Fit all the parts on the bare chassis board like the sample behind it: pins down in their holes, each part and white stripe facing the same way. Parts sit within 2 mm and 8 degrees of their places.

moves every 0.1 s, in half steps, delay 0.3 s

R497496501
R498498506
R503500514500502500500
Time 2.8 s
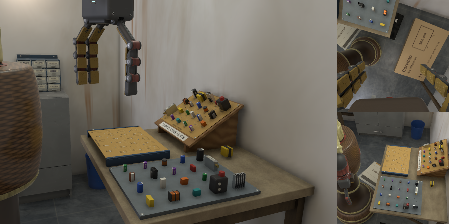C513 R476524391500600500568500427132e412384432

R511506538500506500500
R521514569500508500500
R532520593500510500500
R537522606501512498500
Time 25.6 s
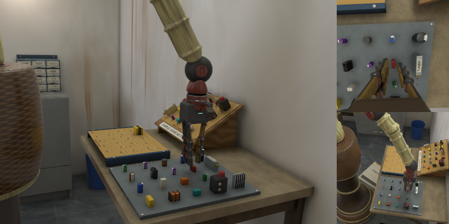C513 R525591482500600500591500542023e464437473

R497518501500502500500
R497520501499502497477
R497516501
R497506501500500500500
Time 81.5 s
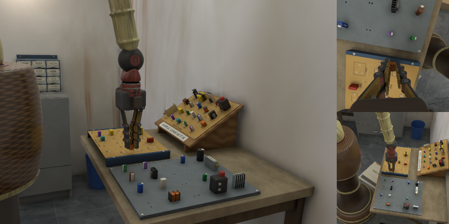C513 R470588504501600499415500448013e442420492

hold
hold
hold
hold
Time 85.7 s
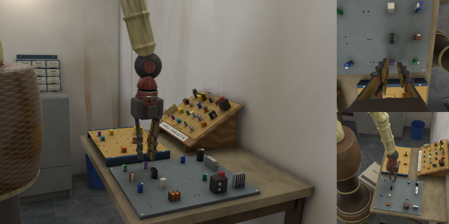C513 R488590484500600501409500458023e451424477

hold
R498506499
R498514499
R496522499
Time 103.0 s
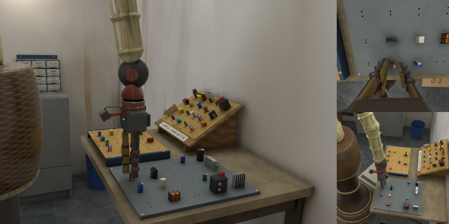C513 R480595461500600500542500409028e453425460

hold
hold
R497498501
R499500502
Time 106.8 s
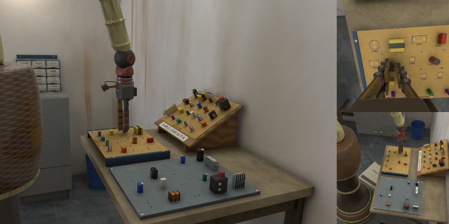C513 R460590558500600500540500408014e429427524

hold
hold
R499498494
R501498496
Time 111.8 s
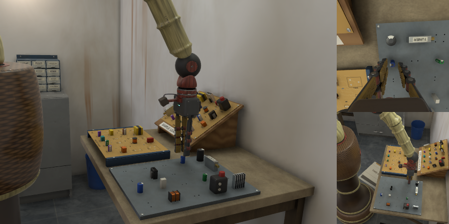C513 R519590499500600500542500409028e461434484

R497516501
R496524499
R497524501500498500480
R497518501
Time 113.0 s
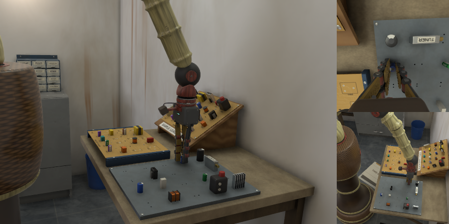C513 R519597499500600500542500409014e463440484

R497492501
R494482501
R491460506
R480442516
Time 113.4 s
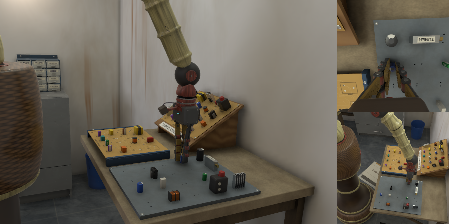C513 R519597499499600500542500409014e463440484

R455436539
R430444562
R415462578
R408480585500500500500
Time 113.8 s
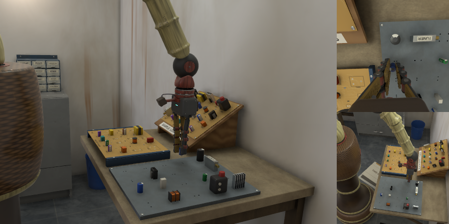C513 R514587503500600500542500409014e458431486

R406494587
R406498587
R405500586
R404504583
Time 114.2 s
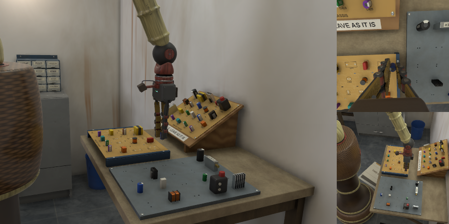C513 R495582521501600499542499409014e447423498

R414512580
R423522569
R447528547
R472528524
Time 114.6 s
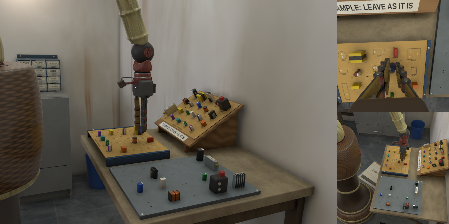C513 R476583539501600499542499409014e437421511

R490520508
R498510499
hold
hold
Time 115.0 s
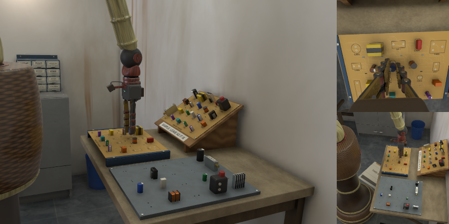C513 R468590546500600499542499409014e435426517

hold
hold
hold
hold
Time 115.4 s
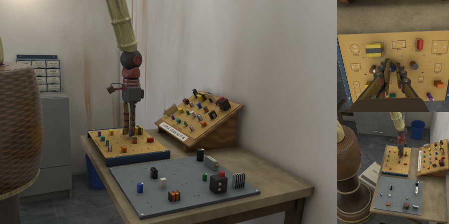C513 R468590546500600500542500409014e435426517

R502496497
hold
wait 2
R499500497
R499502497
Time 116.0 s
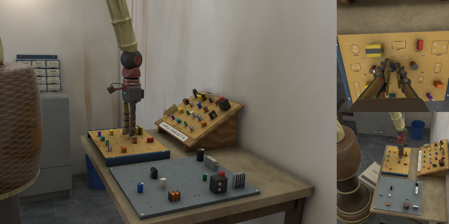C513 R469590546500600500542500409014e435426517

R499502497
R498502499
hold
R498500496
R499498494
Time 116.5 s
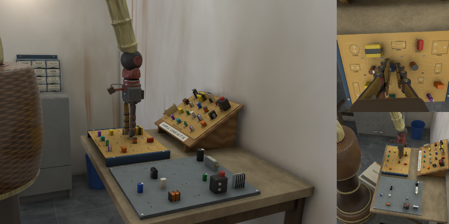C513 R469591546500600500542500409014e435427517

R502498494
R502498497
R502498501
R502500501
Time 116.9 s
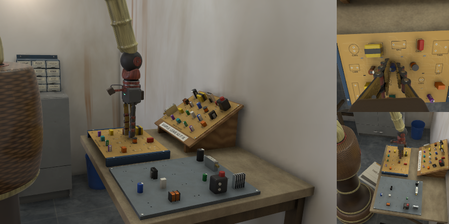C513 R468591546500600500542500409014e435427517

R498504499
R499506497
hold
hold
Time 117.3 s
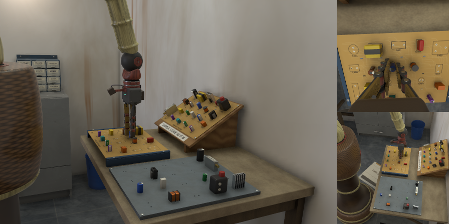C513 R469592546500600499542499409014e436428518

R499498497500500500511
hold
hold
hold
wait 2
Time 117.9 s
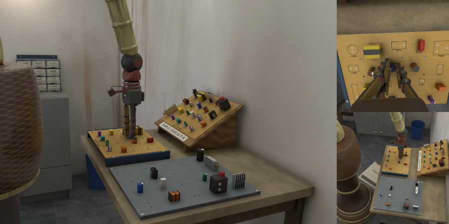C513 R469592546500600500542500409014e436428518

hold
hold
hold
R499492497
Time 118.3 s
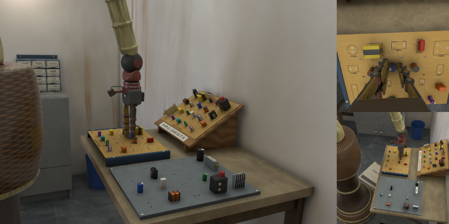C513 R469593546500600500542500409025e436428518

R499482497
R498468499
R499458497
R507452490
R518454476
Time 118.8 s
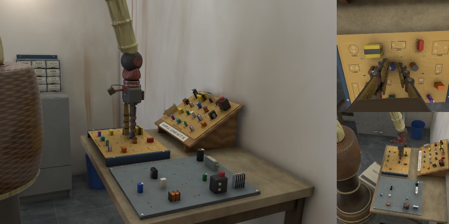C513 R469590546500600500542500409025e435426517

R539462452
R559472426
R572486409
R580494402
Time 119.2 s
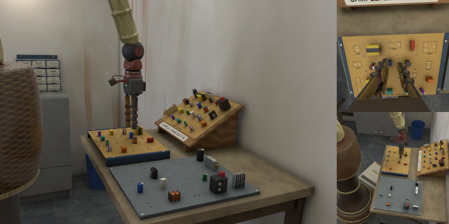C513 R473580541500600500542500409025e435419511

R579498399
R578498401
R580498402
R580498402
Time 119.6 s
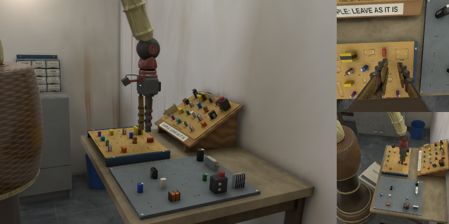C513 R489579521499600500542501409025e444419497

R580500402
R580504402
R578514401
R577522402
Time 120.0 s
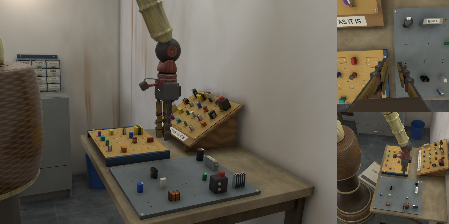C513 R507579499499600501542501409025e453422483

R577530405
R572534409
R559532426
R541524448
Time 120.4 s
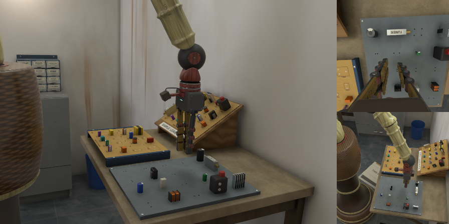C513 R524584478499600501542501409025e462431470

R519514474
R503504492
R499498502
hold
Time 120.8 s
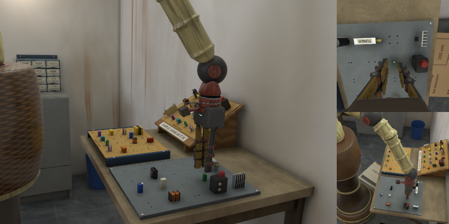C513 R534590466499600501542501409025e467440463

hold
hold
hold
R496496499
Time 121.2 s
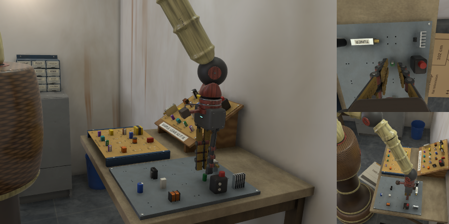C513 R534590466500600500542500409025e467440463

R493496503
hold
hold
hold
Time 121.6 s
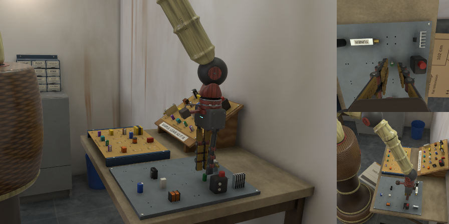C513 R534591466500600500542500409025e467440464

R498504499
R498512499
R496520499
R497520501500500500475
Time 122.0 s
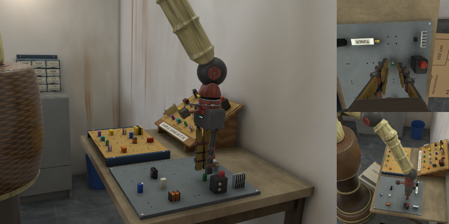C513 R534591466500600500542500409025e467441464

R497514501
R497506501
R497502501
hold
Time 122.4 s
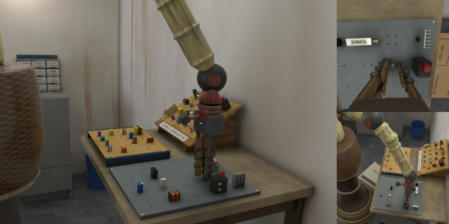C513 R534596466499600500542500409025e469445464

R498498499
R498498499
hold
hold
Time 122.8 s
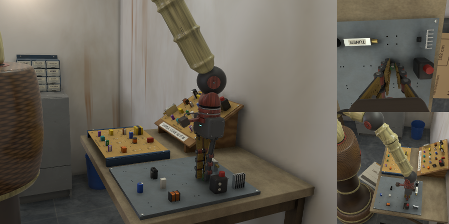C513 R534597466500600500542500409011e469445464

R497500501
hold
hold
R496494499
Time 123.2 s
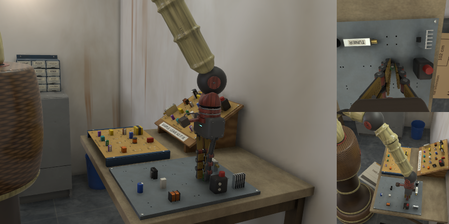C513 R534597466500600500542500409010e469445464

R494486501
R490468508
R481454518
R456448541
R432450563
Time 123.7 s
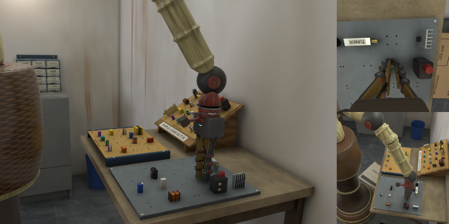C513 R533596466500600500542500409010e468443464

R416454579500502500500
R409464586
R406478587
R406490587
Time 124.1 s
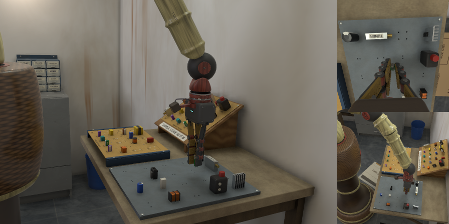C513 R523585477501600500542499409010e460429472

R405496588
R405498588
R404498587502502501500
R405498588
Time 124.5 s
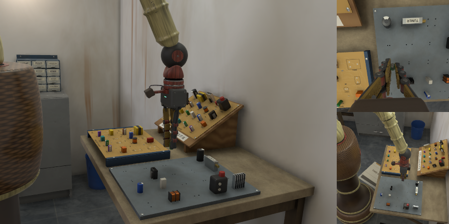C513 R503582496501600499541499409010e451422484

R404498590
R406500591
R405506588
R406512587
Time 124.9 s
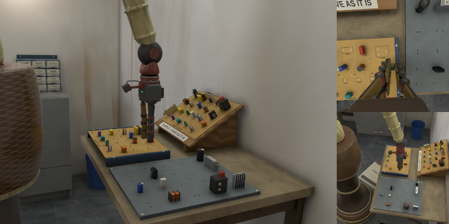C513 R483582515501600499541499409010e441418498

R414518582
R424524572503502502500
R447526547
R472522524
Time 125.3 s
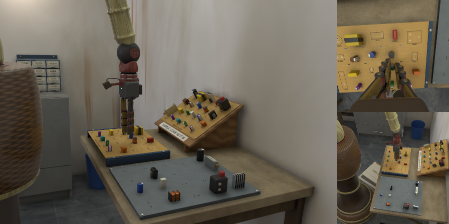C513 R464584534501600499541499409010e431419512

R492512509502500501500
R500504500
R501500498
hold
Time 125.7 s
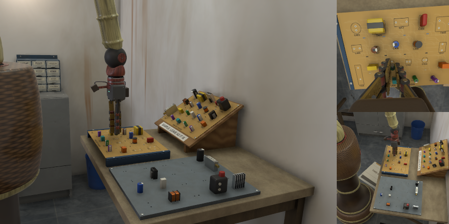C513 R454589543500600500540500408010e428422518

hold
hold
hold
hold
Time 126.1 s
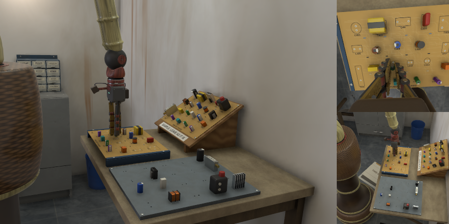C513 R454590544500600500540500408010e428423518

R501498496
R502498494
hold
hold
hold
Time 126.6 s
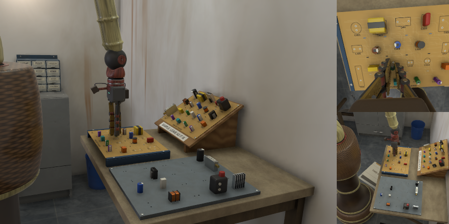C513 R454590543500600500540500408010e429423518

R499498497
R499502497
R499504497
R499502497
R499500497
hold
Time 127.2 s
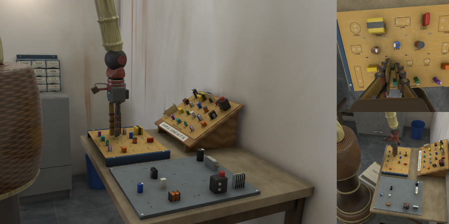C513 R454591543500600500540500408010e429424518

R499498494
R502498494
R502498497
R503498499
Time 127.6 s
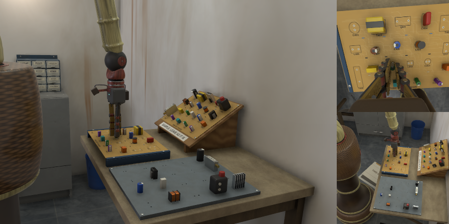C513 R454591543500600500540500408010e429424518

R503500499
R499504497
R499506497
hold
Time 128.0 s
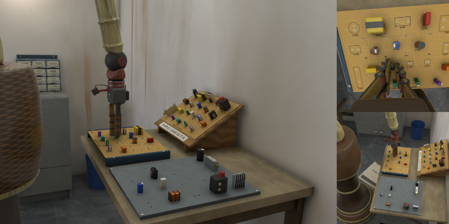C513 R455592543500600500540500408010e430424519

R499500497
hold
hold
R499498497
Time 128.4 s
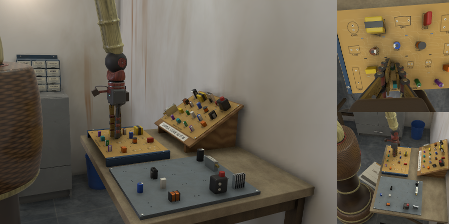C513 R454593543500600500540500408010e430425519

hold
hold
hold
R499496497
hold
hold
hold
R499498497500500500512
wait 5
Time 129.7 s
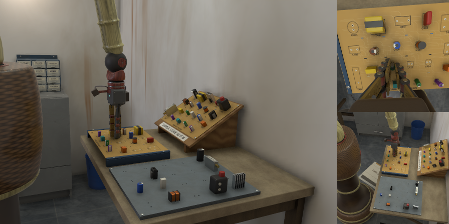C513 R454593543500600500540500408012e430425519

R499494497
R499492497
R499484497
R501470496
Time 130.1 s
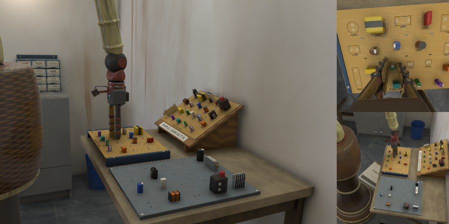C513 R454593543500600500540500408022e430425519

R504456491500500500507
R514452471
R530450448
R543454418
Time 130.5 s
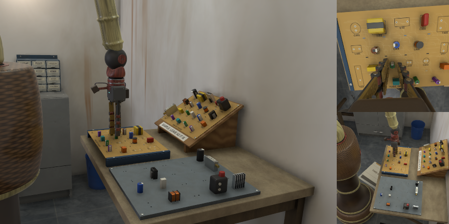C513 R455587542500600500540500408022e428420517

R553462398
R557476389
R558490387
R557496389
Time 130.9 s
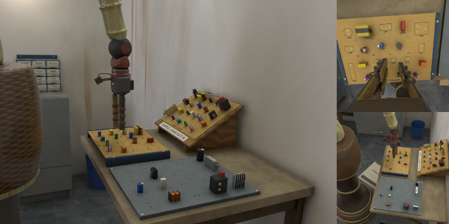C513 R463578527500600501540500408029e431412504

R557498389498498499500
R557498389
R556498386
R556498386
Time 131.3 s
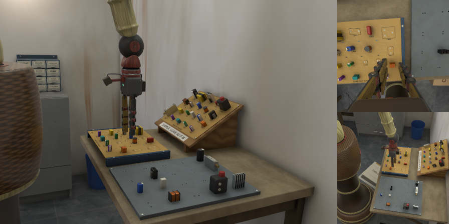C513 R476577503500600501540501409029e439411487

R555500388
R556506391
R556512391
R557522389496498499500
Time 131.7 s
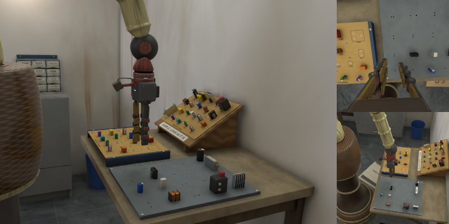C513 R488577479500600501541501409029e445413471

R557530389
R556536391
R551536397
R541532417
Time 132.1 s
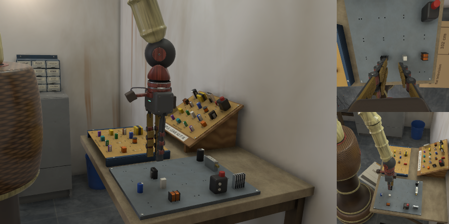C513 R501581455499600501541501409029e453420456

R529526442
R513516470
R504506491
hold
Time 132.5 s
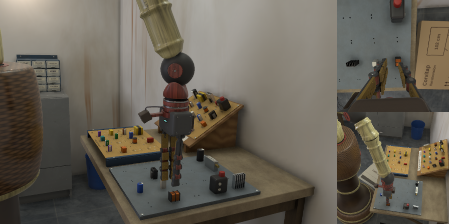C513 R510589436499600501541501409029e458429445

R499498502
hold
R498498499
hold
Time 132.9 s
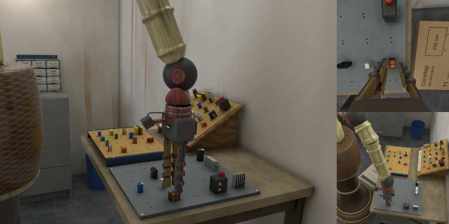C513 R511590435500600500541500409029e459431444

hold
R496496502
R495496504
hold
R496496499
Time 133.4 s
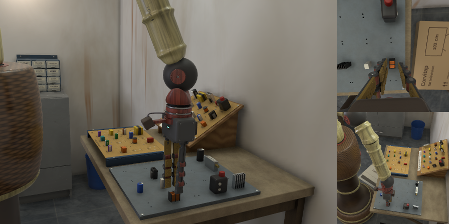C513 R511590435500600500541500409029e459431444

hold
hold
R497502501
R497510501500498500500
R497518501
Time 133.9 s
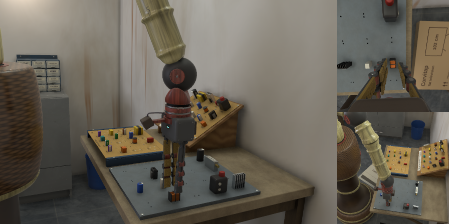C513 R510590435500600500541500409029e459431444

R498522499501500498480
R497520501
R497510501
R497504501
